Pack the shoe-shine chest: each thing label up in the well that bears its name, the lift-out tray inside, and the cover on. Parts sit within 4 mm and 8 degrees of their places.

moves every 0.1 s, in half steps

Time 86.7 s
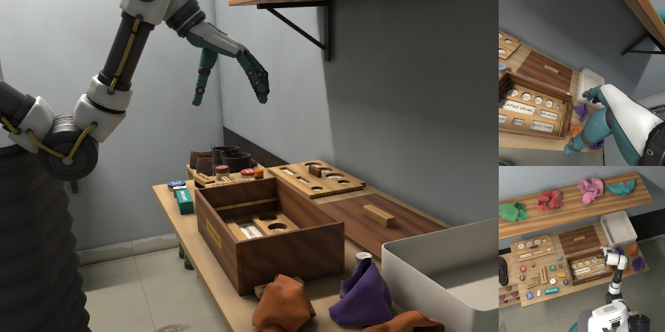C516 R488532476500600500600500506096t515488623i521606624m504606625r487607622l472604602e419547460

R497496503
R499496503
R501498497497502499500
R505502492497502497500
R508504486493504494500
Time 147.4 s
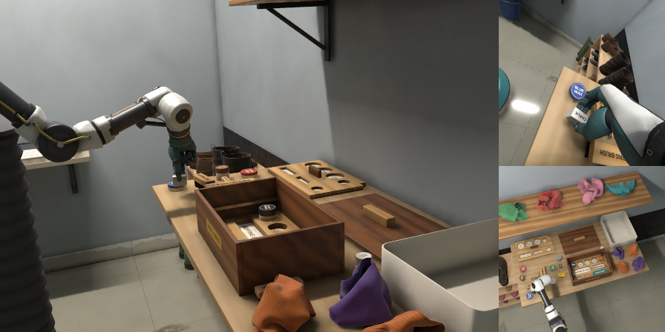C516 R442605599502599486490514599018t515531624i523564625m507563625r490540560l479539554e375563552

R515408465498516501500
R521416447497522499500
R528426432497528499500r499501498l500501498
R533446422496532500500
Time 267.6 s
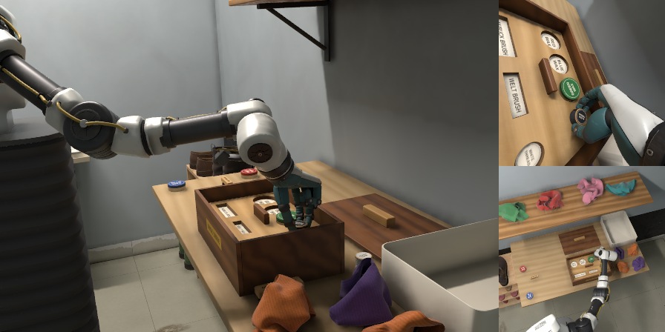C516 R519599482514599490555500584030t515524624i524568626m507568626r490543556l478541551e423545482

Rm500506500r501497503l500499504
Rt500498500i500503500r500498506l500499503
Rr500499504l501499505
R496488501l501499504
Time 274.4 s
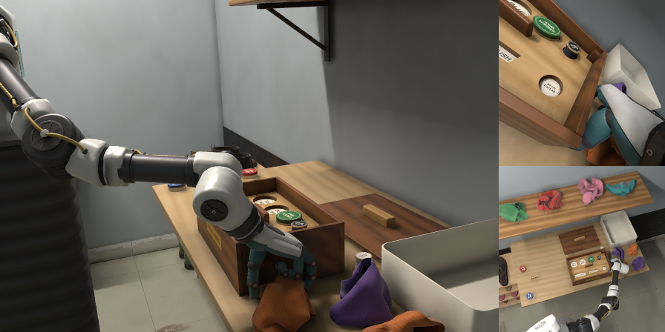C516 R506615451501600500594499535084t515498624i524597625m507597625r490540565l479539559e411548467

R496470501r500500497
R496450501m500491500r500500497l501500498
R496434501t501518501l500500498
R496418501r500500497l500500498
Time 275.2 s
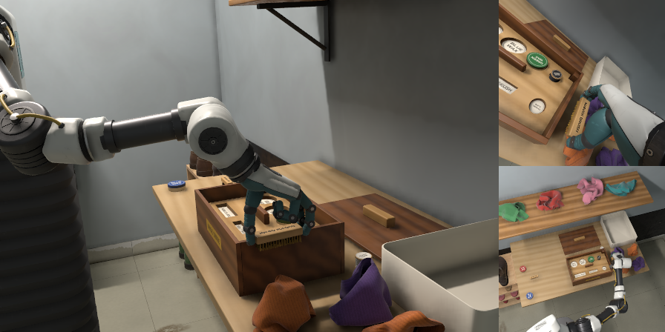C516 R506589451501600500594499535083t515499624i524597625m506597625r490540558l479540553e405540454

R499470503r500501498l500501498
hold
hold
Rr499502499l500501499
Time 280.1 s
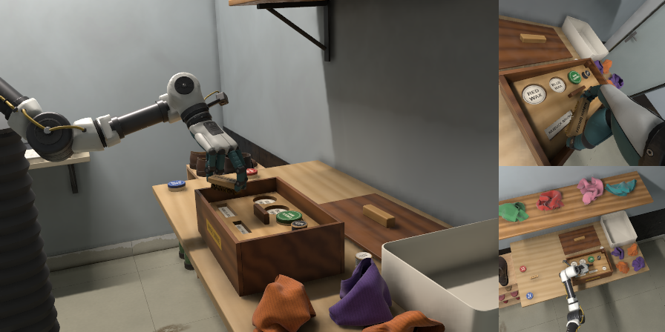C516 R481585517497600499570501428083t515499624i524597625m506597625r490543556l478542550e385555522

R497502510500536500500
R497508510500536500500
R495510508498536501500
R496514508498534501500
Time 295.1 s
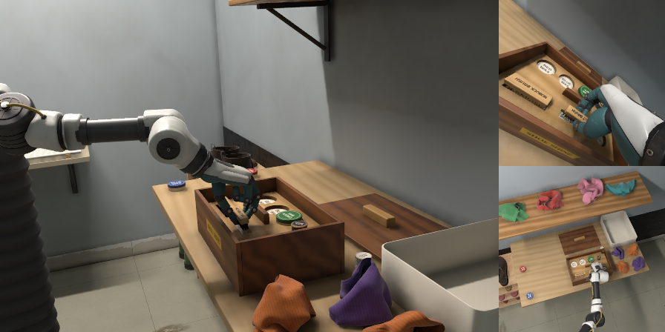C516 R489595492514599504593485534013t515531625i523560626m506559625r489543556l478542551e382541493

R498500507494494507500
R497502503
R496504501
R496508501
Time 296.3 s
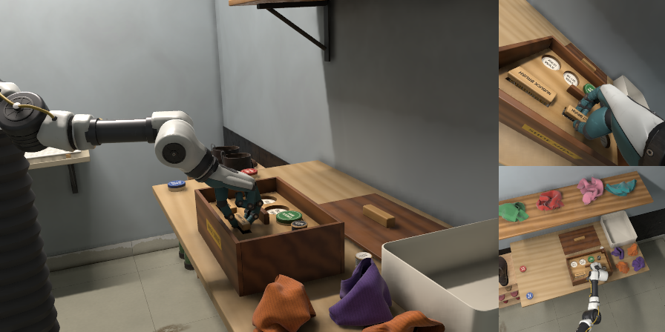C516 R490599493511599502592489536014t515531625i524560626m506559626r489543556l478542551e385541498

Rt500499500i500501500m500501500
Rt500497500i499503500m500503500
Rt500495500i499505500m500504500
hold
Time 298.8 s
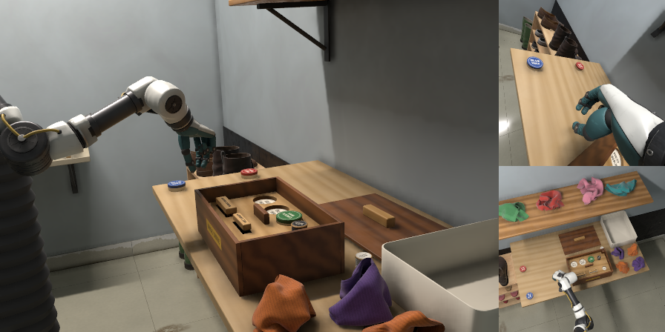C516 R459587563504600504546495589023t515528625i524566626m506565626r490540566l478539560e377559511

R456496600499472503500
R457496597498472501500
R455496598498470501500
R457496595496472501500
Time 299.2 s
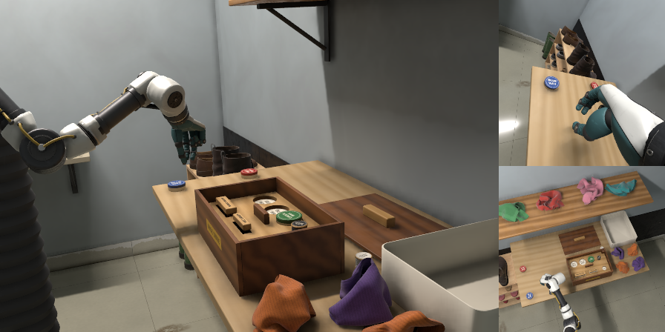C516 R451587582502600503528496596023t515528625i524566626m506565626r490540566l478539560e376565531

R455498598496472501500
R457496595498472501500
R460496592498474501500
R460496588498474501500
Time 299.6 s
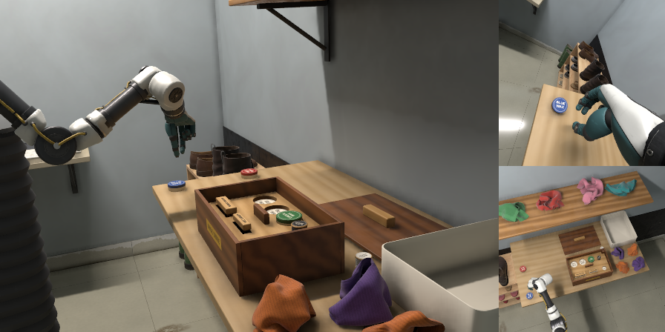C516 R441587605501600501505499600023t515528625i524566626m506565626r490540566l478539560e374565553

R465496573498478501500
R474496555498484501500
R484496532499492498500
hold
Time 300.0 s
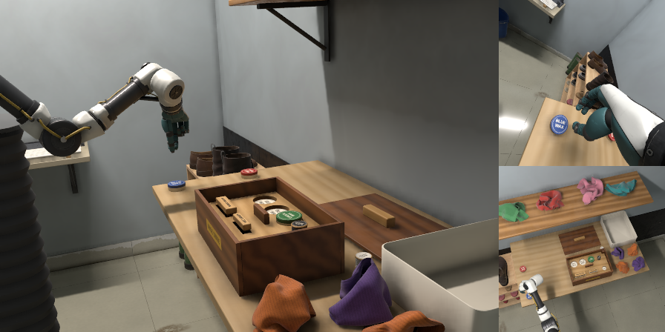C516 R436587618500600500492500600023t515528625i524566626m506565626r490540566l478539560e372563565

R498496501500500500500
hold
hold
hold
hold
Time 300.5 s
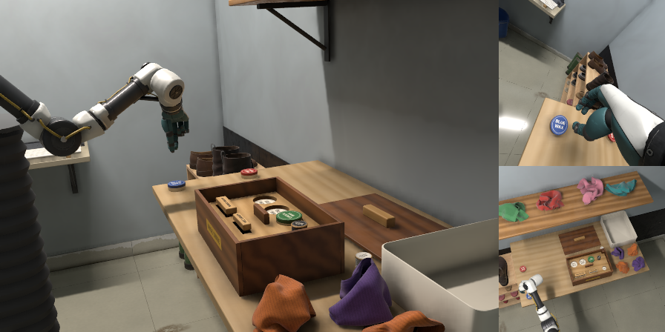C516 R436587618500600500492500600023t515528625i524566626m506565626r490540566l478539560e372563565

R497498499
hold
hold
hold
R498506501t500489500i500511500m500511500
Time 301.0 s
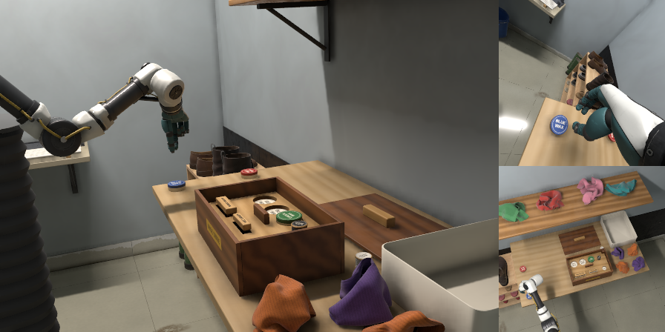C516 R436587618500600500492500600023t515528625i524566626m506565626r490540566l478539560e372563565

R498514501t500477500i500522500m500520500
R497518499i500521500m500520500
R497520499m500514499
R498520501
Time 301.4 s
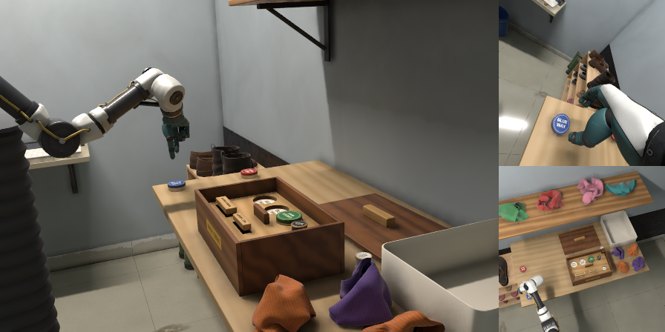C516 R436591617500600500492500600065t515506625i524587626m506586626r490540566l478539560e371564564

R498518501
R496518501
R496518501
R498518501
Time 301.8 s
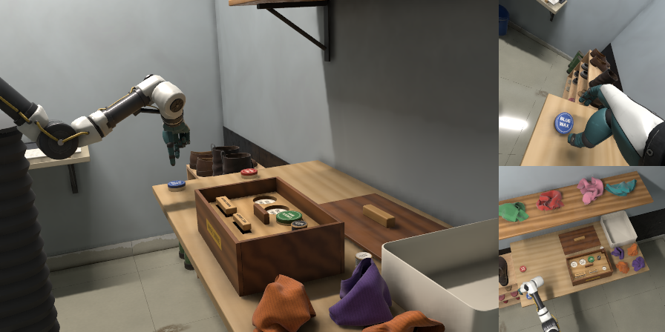C516 R436596617500600500492500600069t515505625i524588626m506589625r490540566l478539560e370565564

R498518501
R498518501
R498518501
R496520501
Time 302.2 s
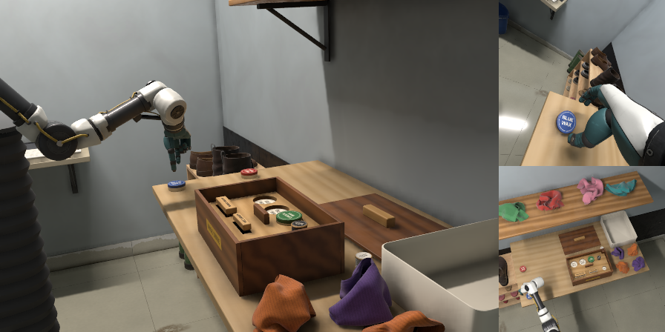C516 R436601618500600500492500600069t515505625i524588626m506589625r490540566l478539560e370565564

R496518500
R498518501
R498518501
R498518501
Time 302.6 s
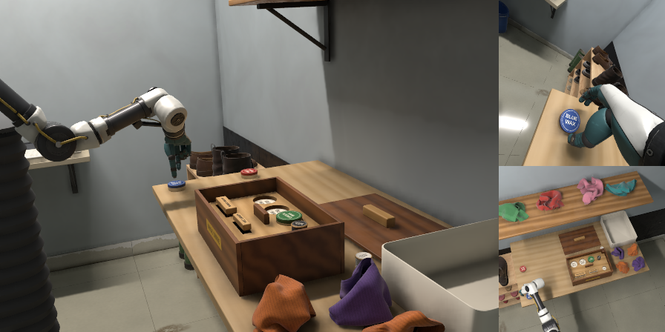C516 R436606618500600500492500600069t515505625i524588626m506589625r490540566l478539560e369566563

R498518501
R497518499
R497518499
R498518501
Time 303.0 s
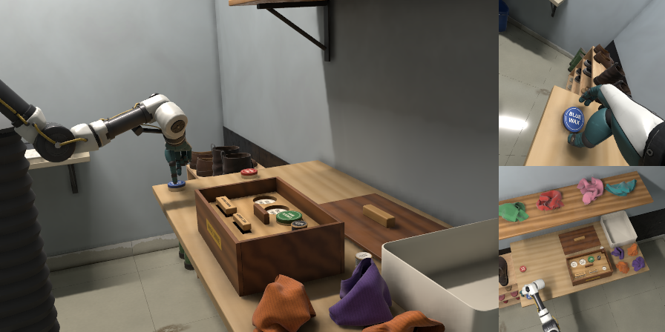C516 R436610617500600500492500600069t515505625i524588626m506589625r490540566l478539560e369566563

R496518501
R496518501
R498518501
R498510501
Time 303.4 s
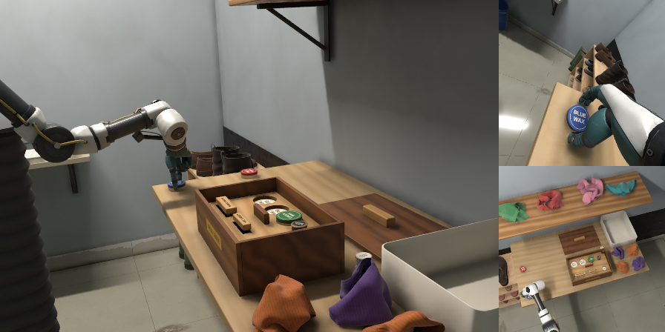C516 R436615617500600500492500600069t515505625i524588626m506589625r490540566l478539560e368566563

hold
hold
hold
Rt500512500i500490500m500488500
hold
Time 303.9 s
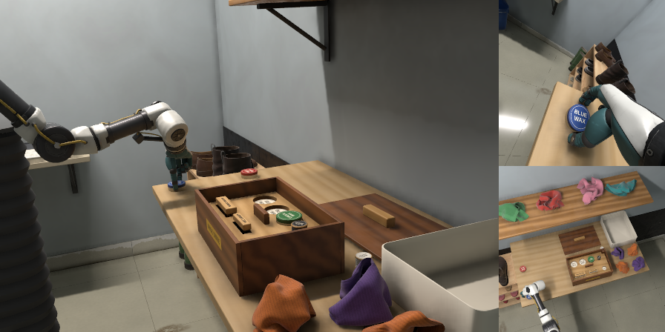C516 R436616617500600500492500600065t515507625i524587626m506587625r490540566l478539560e368566563

Rt500511500i500490500m500488500
Rt500499500i500501500m500501500
Rt500505499i500500499m500499499r500500499l501501499
Rt501511498i499498499m500496498r500500497l501500497
Rt501513498i499495499m500494498
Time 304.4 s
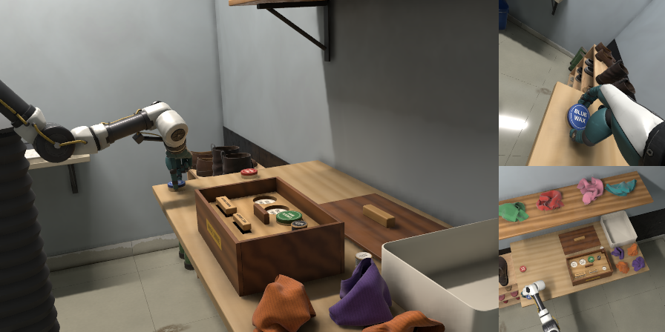C516 R436616617500600500492500600051t515515624i524580625m506580625r490540565l479539558e368566563

Rt501514498i499492499m500491498r500500497l501500497
R498488501m500490499r500500497l501501497
R498472501
R498452501r500500497l500500498
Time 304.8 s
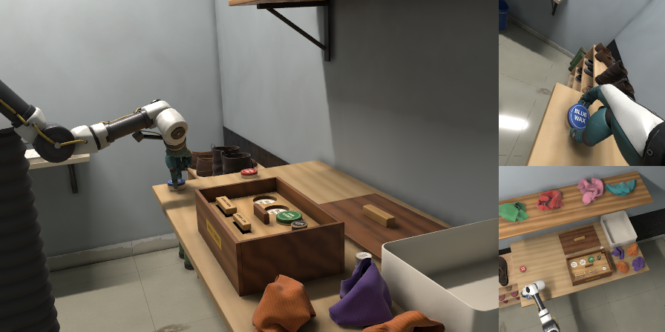C516 R436613617500600500492500600049t516515624i523579625m506579625r490540561l479540555e368566563

R498434501t500514498r500501497l500500498
R498418501
R498406501
R498406501t499514498i500493500r500501498l500501498
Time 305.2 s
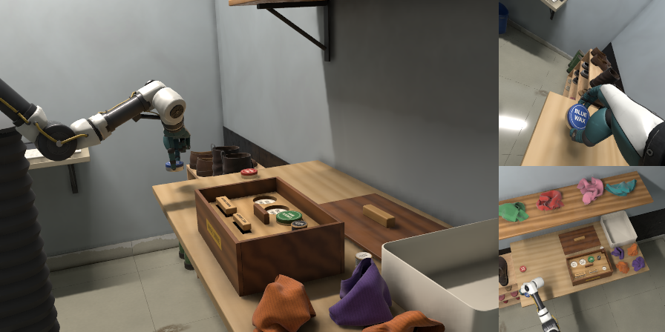C516 R436597617501600500492500600049t516515624i523579625m506579625r490541559l479540553e370565564

R498416501
R498442501
R498472501r500501499l500501499
hold
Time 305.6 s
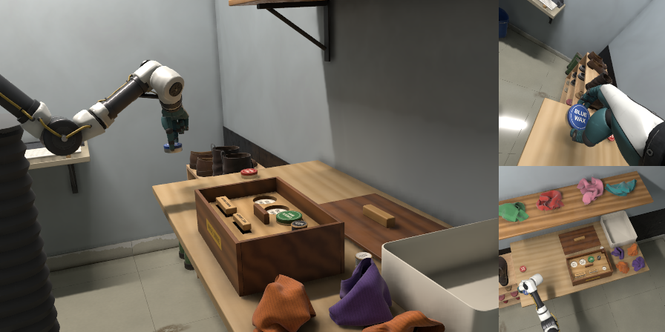C516 R436585617501600500492500600049t514515624i524579626m507579625r490541557l478541551e373563565

hold
Rt501514498r499501499
B502499500
B508496500
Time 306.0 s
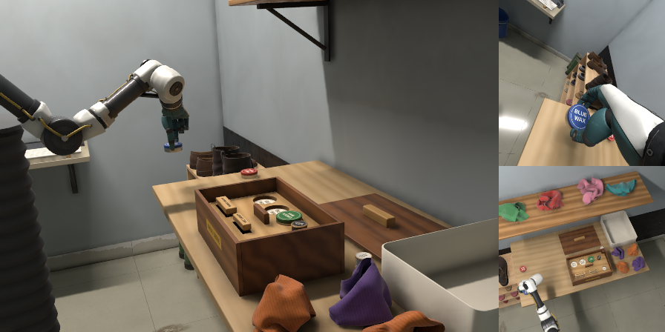C516 R437584617501600500492500600049t515515624i524579626m507579625r490543556l478542551e373562565

R498498501 B517492500
B526488501
B533484501
B538481501
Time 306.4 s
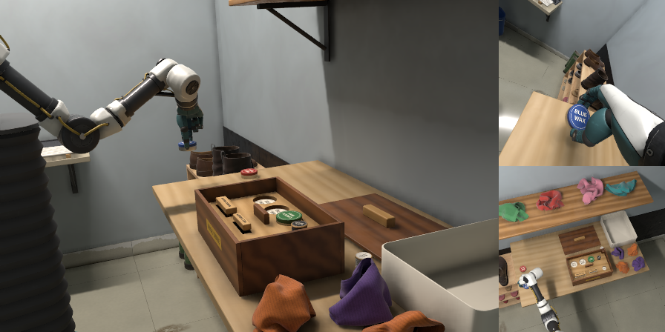C516 R450585619501600500492500600049t515515624i524579626m507579625r490543556l478542551e385562567

B541480500
B542479500
B541480501
B538482501
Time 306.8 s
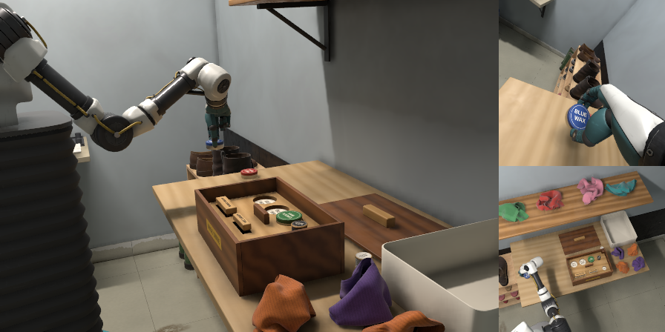C516 R471585621500600500492500600049t515515624i524579626m507579625r490543556l478542551e404563569

B533484501
B526487501
B519491500
Rt502514498 B509495500
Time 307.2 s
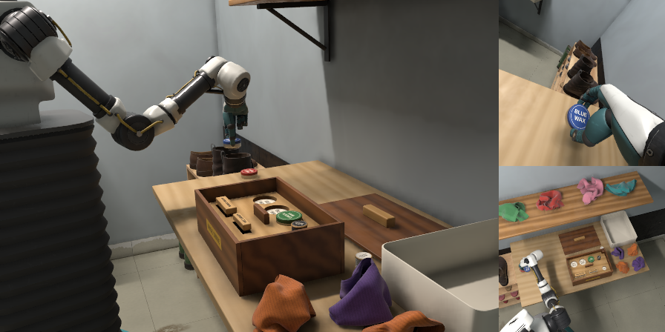C516 R482585623500600500492500600049t515515624i524579626m507579625r490543556l478542551e417563570

hold
hold
hold
hold
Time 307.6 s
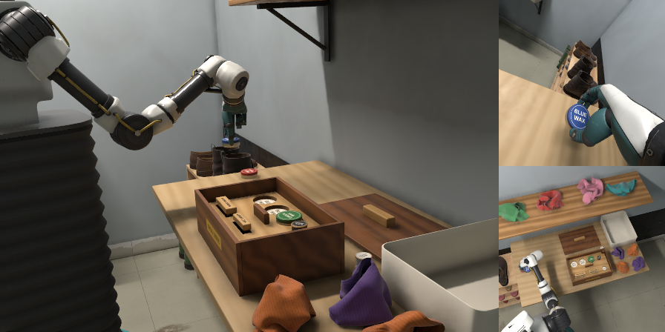C516 R481584622501600500492500600049t516515624i524579626m507578625r490543556l478542550e418563570

hold
hold
hold
hold
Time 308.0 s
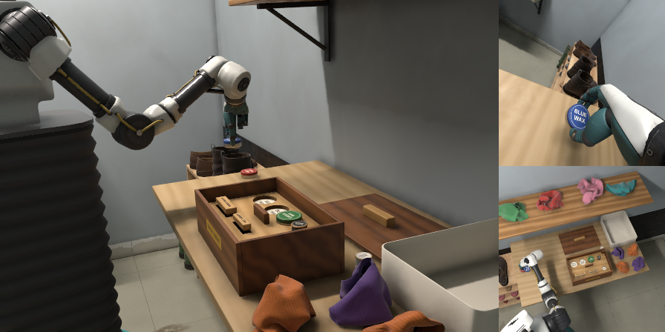C516 R482585623500600500492500600049t516515624i524579626m507578625r490543556l478542550e418563570

hold
R499496496
R507496472
R512496442500502500500
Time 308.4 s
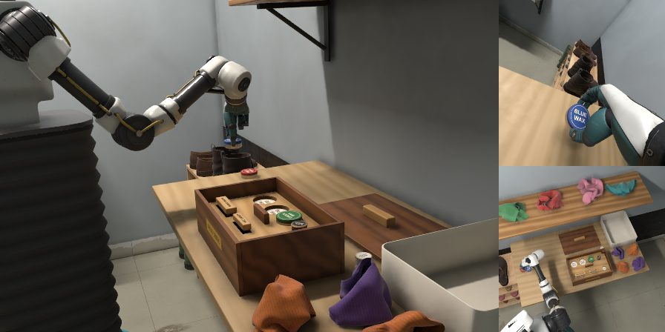C516 R483585618500600500492500600049t516515624i524579626m507578625r490543556l478542550e419563568

R517496421500504500500
R521498407500504500500
R521496402500504500500
R521496402t499514498
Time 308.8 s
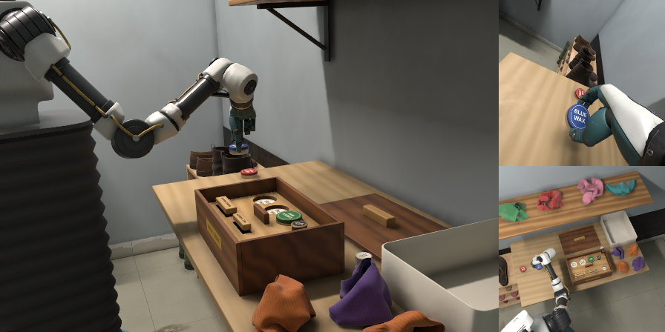C516 R488584598501600500495500600049t516515624i524579626m507578625r490543556l478542550e423564549

R523496402502504499500
R525496401
R523496402500504500500
R524498399
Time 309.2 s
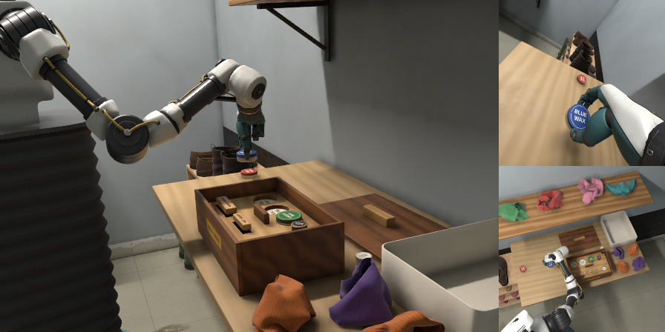C516 R493584578501600500497500600049t515515624i524579626m507578625r490543556l478542550e426559526

R523498402500504500500
R522496400
R522496400499504498500
R522496400499504498500
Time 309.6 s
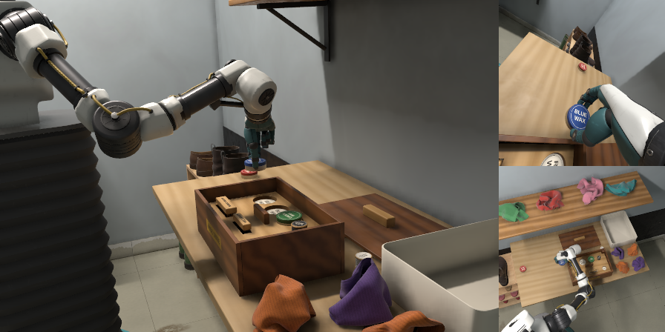C516 R499585553501600500500500600049t515515624i524579626m507578625r490543556l478542550e427550507

R523496402500504500500
R523498402500504500500t501514498
R523504402499504498500
R522510404499504498500
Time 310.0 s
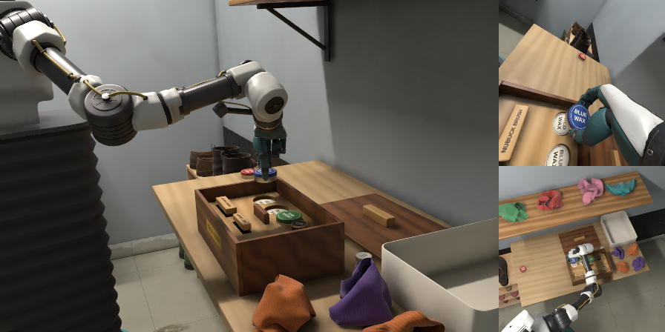C516 R504585534502600501503499600049t515515624i524579626m507578625r490543556l478542550e427540497

R521520409
R519528418500502500500
R512538446500502500500
R506540470
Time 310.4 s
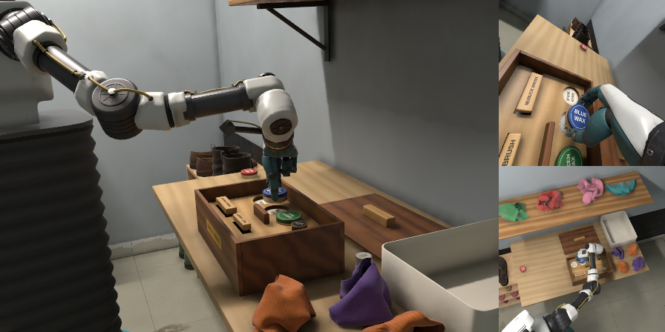C516 R509594516502600502505498600049t515515624i524579626m507578625r490543556l478542550e431537499

R500524489
hold
hold
hold
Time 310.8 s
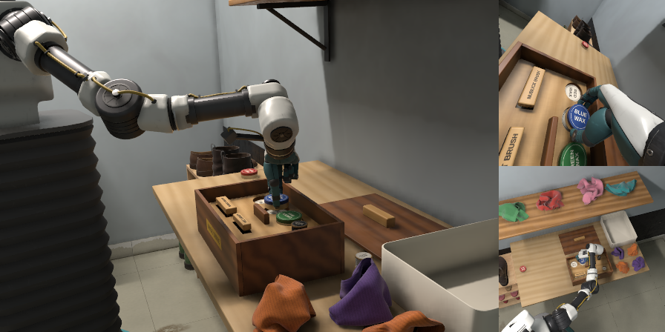C516 R509596515502600501505499600049t515515624i524579626m507578625r490543556l478542550e432538502

hold
hold
R494498502
R494500502
R494502500
